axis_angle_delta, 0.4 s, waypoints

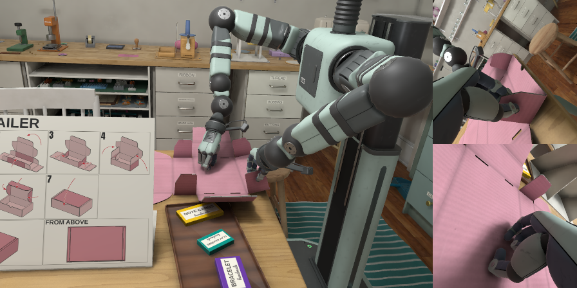R 400 11 737, 0 1 -100, 49 87 1, 7, tips 14 25 88, 15 54 89, 6 36 61, -9 34 55. L 285 160 799, 9 -28 -96, 1 96 -28, 1, tips 13 -32 105, 18 -45 106, 3 -47 105, -11 -48 102. Base. Camera 514 985 1271, -12 -90 -41, -99 10 6

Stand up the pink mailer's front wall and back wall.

right position: -0.1 -0.3 -0.7; rotation: -0.86 0.40 0.31 0.7; gripper: 1.4; thumb: 0.0 -0.5 0.3; index: -0.1 0.3 0.3; middle: 0.0 0.0 -0.1; ring: 0.0 0.0 -0.1
left position: 1.2 0.0 0.3; rotation: 0.00 1.00 0.00 10.9; gripper: 0.0; thumb: 0.2 -1.4 -0.6; index: -0.1 0.9 -0.3; middle: 0.0 0.3 -0.2; ring: 0.0 0.4 -0.1
base: 0.0 0.0 0.0
